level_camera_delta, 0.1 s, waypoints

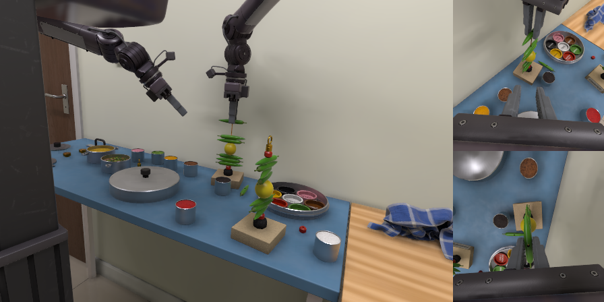R 31 141 899, 0 100 0, 22 0 98, 13. L -133 119 859, 67 72 17, 24 0 -97, 25. Base. Camera 1188, 2 27 96, 100 -7 0

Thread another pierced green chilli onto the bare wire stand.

R500522499500500500498 L500500500500500500500 B500500500
